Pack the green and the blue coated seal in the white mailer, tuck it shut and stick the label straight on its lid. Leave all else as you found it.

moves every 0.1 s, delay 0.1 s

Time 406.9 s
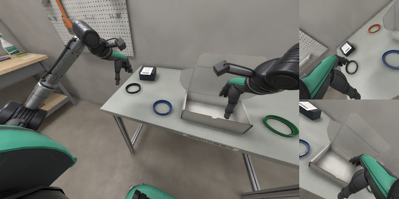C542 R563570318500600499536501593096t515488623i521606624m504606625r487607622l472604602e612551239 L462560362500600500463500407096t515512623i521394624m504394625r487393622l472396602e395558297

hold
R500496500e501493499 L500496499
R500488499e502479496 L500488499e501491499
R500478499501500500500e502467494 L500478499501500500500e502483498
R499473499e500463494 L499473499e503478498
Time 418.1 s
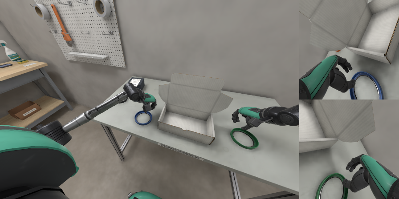C540 R608610331517598503485500599028t515525624i523568625m506568625r490541566l479539559e619551223 L492611363489598514422500438028t515475624i523432625m506432625r490460566l479461559e408578297

Li500498501m500498501
hold
R501499500 L500499499
hold
L500499500
hold
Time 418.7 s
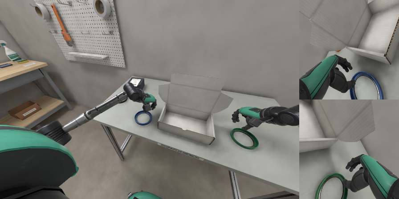C540 R609610331517598503485500599032t515523624i524570626m506570625r490540566l478539560e619551223 L492610362489598514422500437032t515476624i524430626m506429626r490460567l478461560e408578297

hold
R500506499 L501509500
R500514499 L501518500
R500519499 L501523500
R500518500 L501520500
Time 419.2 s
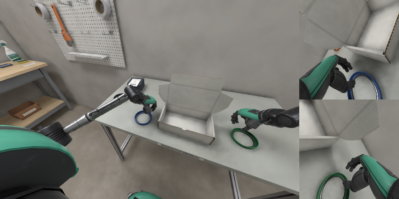C540 R609614331517598503485500599032t515523624i524570626m506570625r490540566l478539560e619552223 L492615363489598513422500437032t515476624i524430626m506429626r490460567l478461560e408579296

R501517499 L500512500
R501516499 L500505500
R500510499
R500504500
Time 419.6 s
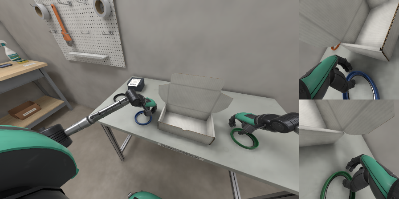C540 R609620330517598503485500599032t515523624i524570626m506570625r490540566l478539560e618554223 L492619363489598514422500437031t515476624i524430626m506430626r490460567l478461560e409581295

hold
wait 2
Rt500506500i500493500m500495500 Lt500496501i500505500m500506500
hold
Ri499492499m500495500 Lt500495500i500506500m500506500
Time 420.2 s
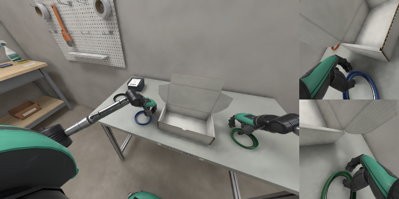C540 R609621330517598503485500599027t515526625i524567626m506568625r490540566l478539560e618555224 L492619363489598514422500437027t515474625i524432626m506433626r490460567l478461560e409581295

Rt500505500i499492499m500495500 Lt500494500i500506500m500506500
Rt500504500m500495500 Lt500495500i500506500m500506500
Rt500504500i500495500m500495500 Lt500496500i500506500m500506500
Rt500505500m500495500 Lt500495500i500507500m500506500
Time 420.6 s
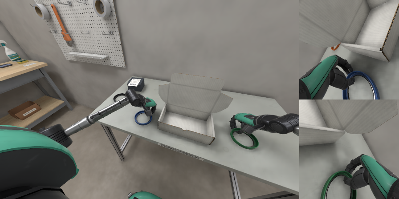C540 R609621330517598503485500599013t515532625i523558625m506561625r490540566l478539560e618555224 L492619363489598514422500437014t515468625i524438626m506440626r490460567l478461560e409581295

Rt500505500i500501500m500495500 Lt500495500i500507500m500506500
Rt500505500m500495500 Lt500495499i500507499m500501499
Rt500505500m500495500 Lt500494499i500506499
Rt500505500m500500499 Lt500495500i500502500
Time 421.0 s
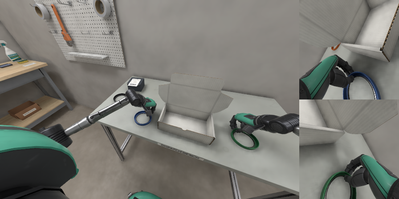C540 R609621330517598503485500599005t515537625i523559625m506556626r490540566l478539560e618555224 L492619363489598514422500437003t515463624i524446626m506445625r490460567l478461560e409581295

Rt500505500m500501499 Lt500493498i499505498m500504499r500500499l500500499
Rt501516494i499492498m500491496r500500498l500500498 Lr500500498
Rt504530484i497484494m499483492r500500497l501500497 Lt501493498i498507498m500506499l501500498
Rt506540473i496479490m498476486r500500497 Lt501493498m500504499r500499498
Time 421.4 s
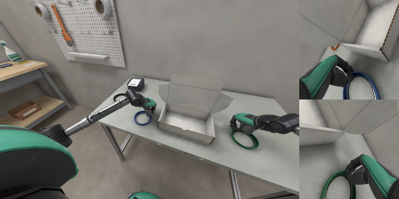C540 R609621330517598503485500599000t515542624i523556625m507556626r490540565l478539559e618555224 L492619363489598514422500437000t515461624i524446626m506446625r490460565l478461559e409581295

Ri497482491r500500497l501501497
Rt507541474i496482491m498476486r500500497
Rr500500497l500500498 Lt501491497r500500499l500500499
R499496500m498477486r500500497l500500498 L499497500t501490496i499507497m500504498
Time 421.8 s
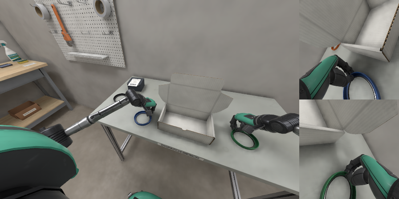C540 R609621330517598502485500599000t515542624i526553624m506554625r490540562l479540555e618555224 L492619363489598514422500437000t515461625i524447626m506447625r490459564l479461558e409581295

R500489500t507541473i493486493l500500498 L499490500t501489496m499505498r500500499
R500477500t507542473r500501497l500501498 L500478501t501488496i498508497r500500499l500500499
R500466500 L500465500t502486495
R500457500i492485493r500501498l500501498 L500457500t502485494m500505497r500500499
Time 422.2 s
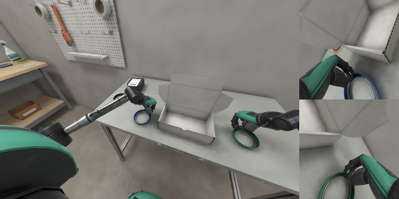C540 R609615330517598503485500599000t516542624i527552624m506553625r490541558l479540553e618553223 L492614363489598513422500437000t515462624i524448626m506448625r490459563l479461557e408580296

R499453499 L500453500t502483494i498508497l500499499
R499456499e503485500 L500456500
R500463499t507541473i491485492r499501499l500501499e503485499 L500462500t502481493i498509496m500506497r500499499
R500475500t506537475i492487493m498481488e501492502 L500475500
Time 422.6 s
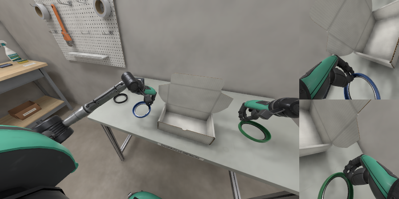C540 R609597330518598503485499599000t517558617i526547622m505544620r490541557l478541551e620548222 L492596363489598514422500437000t515461624i524448626m506448625r490459562l478460556e409575300

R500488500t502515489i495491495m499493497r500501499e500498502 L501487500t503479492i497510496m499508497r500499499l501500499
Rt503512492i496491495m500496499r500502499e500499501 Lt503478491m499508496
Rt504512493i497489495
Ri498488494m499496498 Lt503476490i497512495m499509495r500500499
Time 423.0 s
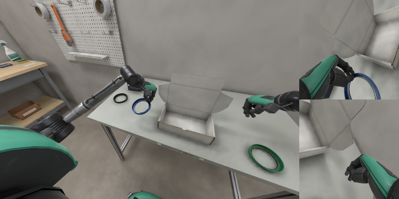C540 R609592330517598503485500599000t514567612i520547621m505537617r490543556l478542551e620546222 L492591363489598514422500437000t515461624i524448626m507448625r490458561l479460555e410573302

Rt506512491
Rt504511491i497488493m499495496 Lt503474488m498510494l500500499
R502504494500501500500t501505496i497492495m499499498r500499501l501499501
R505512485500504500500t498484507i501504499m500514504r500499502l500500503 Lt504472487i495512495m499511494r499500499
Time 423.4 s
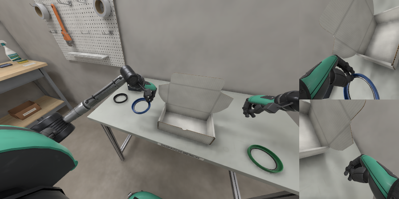C540 R609593330517598503485500599000t517568612i523545621m505537617r490543556l478542551e620545222 L492591363489598514422500437000t515461624i526449625m505448624r490459560l479460554e410574302

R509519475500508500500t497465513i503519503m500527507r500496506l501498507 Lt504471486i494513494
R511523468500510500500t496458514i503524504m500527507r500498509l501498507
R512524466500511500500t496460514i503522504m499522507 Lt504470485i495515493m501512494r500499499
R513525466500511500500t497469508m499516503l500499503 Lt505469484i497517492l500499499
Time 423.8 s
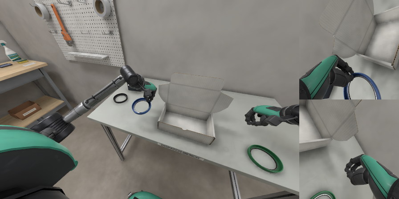C540 R613600320518598501496500600006t515541623i527563623m505561623r490540563l479540558e621546214 L492591363489598514422500437000t515460624i522448626m504449624r490459560l479460554e410574302

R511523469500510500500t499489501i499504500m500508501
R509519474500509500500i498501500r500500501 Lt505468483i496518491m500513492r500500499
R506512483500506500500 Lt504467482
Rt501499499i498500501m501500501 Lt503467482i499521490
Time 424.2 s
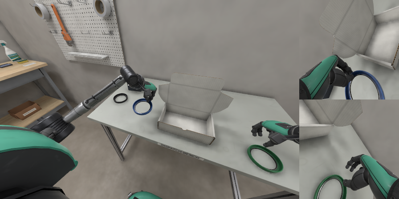C540 R617609308517598499510499599033t514523626i526571624m505571624r490540566l478539560e621544203 L492591363489598514422500437000t517460624i521447626m505450624r490458558l478459553e410574302

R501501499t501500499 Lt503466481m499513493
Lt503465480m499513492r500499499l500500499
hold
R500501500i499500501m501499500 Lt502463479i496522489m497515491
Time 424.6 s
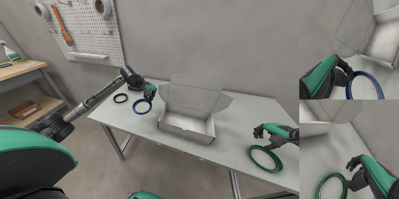C540 R617610307517598499511499599033t514523625i524571625m505571625r490540566l478539560e621544201 L492591363489598514422500437000t517460624i522447626m507449625r490458558l478459552e410574302

R500507500 Lt502462478r500500499
R500514500
R500518500i500499500 Lt502461476i495523488m497516489
R500518501 Lt503460475m497517489l501500499
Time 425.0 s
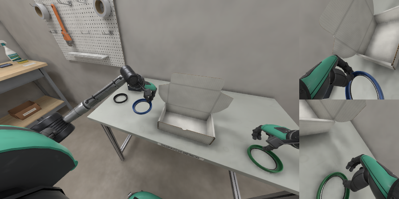C540 R617614307517598498511500599032t515523625i524571626m506570625r490540566l478539560e621545202 L492591363489598514422500437000t517460624i523448626m507449625r490457557l478459552e410574302

R499517501
R500515500
R500509500
hold
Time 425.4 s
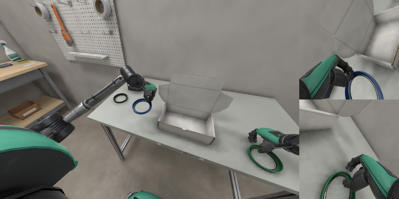C540 R617620308517598498511500599032t515523625i524570626m506570625r490540566l478539560e621547204 L492591363489598514422500437000t517459624i523448626m506449624r490458557l479459551e410574302

hold
Rt500502500i500498500m500499500
Rt500506500i500494500m500495500
Rt500506500i500494500m500495500 Lt502460475r500499499l500499500
Rt500506500i500494500m500495500
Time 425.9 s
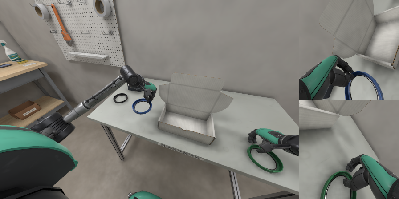C540 R617621308517598499511500599025t515527625i524566626m506567625r490540566l478539560e621547204 L492591363489598514422500437000t517459624i523448626m506449624r490458557l479459551e410574302

Rt500506500i500494500m500495500
Rt500506500i500494500m500495500
Rt500506500i500493500m500495500
Rt500506500i500493500m500495500
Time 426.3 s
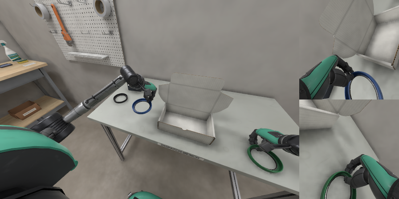C540 R617621308517598499511500599011t515534625i524559626m506561625r490540566l478539560e621547204 L492591363489598514422500437000t517459624i523448626m506449624r490457556l478458551e410574302

Rt500506500i500493500m500495500
Rt500506500i500498499m500495500
Rt500505500m500494500
Rt500502499i499499499m500497500
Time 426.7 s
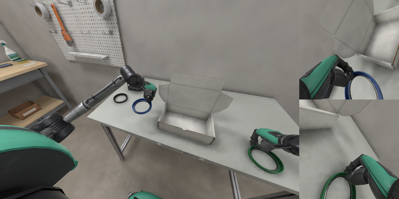C540 R617620308517598499511499599000t515540625i524554626m506555626r490540566l478539560e621547204 L492591363489598514422500437000t517459624i523448626m506449624r490457556l478458551e410574302

Rt502520492i497487496m499492495r500500498l500500498
Rt505535481i495479492m498485490r500500497l501500497
Rt507545471i493475488m498480486r500500497 Lt501460475
Rm497481488r500500497l501501497
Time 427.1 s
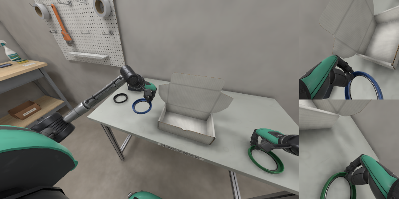C540 R617620308517598498511500599000t514540625i523552626m509553625r490540564l479539558e621547204 L492591363489598514422500437000t517459624i523448626m506449624r490457556l478458551e410574302

Rt508546471m496481488r500500497
R500495500r500500497l501500498
R500488500i493478489r500500497l500500498
R500476500
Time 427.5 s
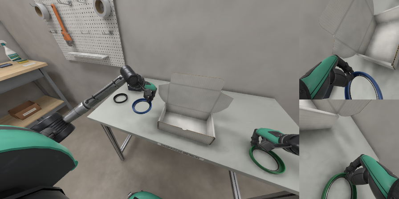C540 R617619307517598498511500599000t513540625i524550625m505552624r490540560l479540555e621547204 L492591363489598514422500437000t516459624i523448626m506449625r490457556l478458551e410574302

R500465499t509546470m499482489r500501497l500500498
R500457499
R499453499t509545471l500501498
R499457500
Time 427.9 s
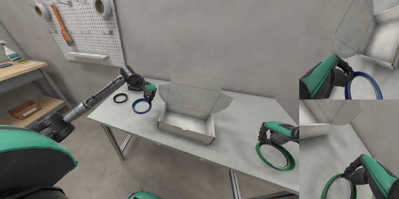C540 R617605307518598499511499599000t513541625i524550626m506552624r490541557l479540553e621544201 L492591363489598514422500437000t516459624i523448626m506449625r490457556l478458551e410574302

R499464500499500500500r499501499
R500476500
R500488500r500501499l500501499
Lt500460475
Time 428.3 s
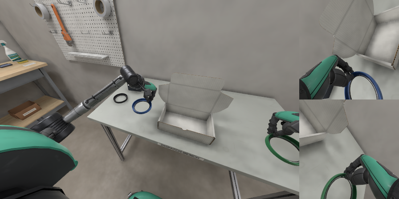C540 R617593308518598498511500599000t513541625i524550626m506552624r490542557l478541551e621541200 L492591363489598514422500437000t516459624i523448626m506449625r490457556l478458551e410574302

hold
hold
L516499494500506500500
L533499487501513501500
